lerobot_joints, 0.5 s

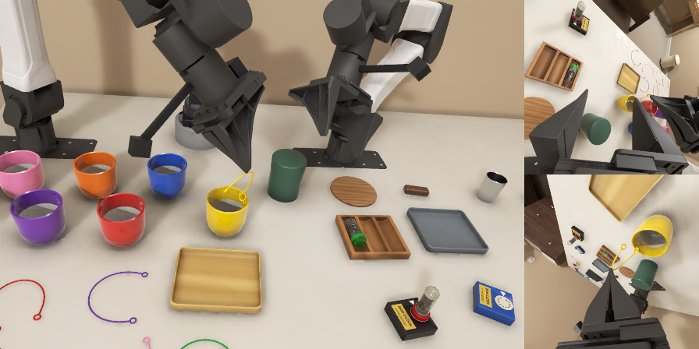R joints 57 1 109 29 77 -75, 297 58 143, 16 65 -74, -63 -51 -58, 0. L joints 49 -65 148 53 107 -120, 249 211 161, 66 -32 -68, 10 -86 51, 75. Camera 738 -11 455, -79 17 -59, 12 98 13
{"right_j1.pos": 56.9, "right_j2.pos": 1.2, "right_j3.pos": 109.1, "right_j4.pos": 29.2, "right_j5.pos": 77.1, "right_j6.pos": -74.9, "right_grip.pos": 0, "left_j1.pos": 49.3, "left_j2.pos": -65.2, "left_j3.pos": 147.9, "left_j4.pos": 52.6, "left_j5.pos": 106.6, "left_j6.pos": -120.0, "left_grip.pos": 100}

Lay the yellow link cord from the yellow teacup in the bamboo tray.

{"right_j1.pos": 55.8, "right_j2.pos": 10.2, "right_j3.pos": 92.7, "right_j4.pos": 42.9, "right_j5.pos": 88.4, "right_j6.pos": -54.5, "right_grip.pos": 0, "left_j1.pos": 49.3, "left_j2.pos": -65.2, "left_j3.pos": 147.9, "left_j4.pos": 52.6, "left_j5.pos": 106.6, "left_j6.pos": -120.0, "left_grip.pos": 100}
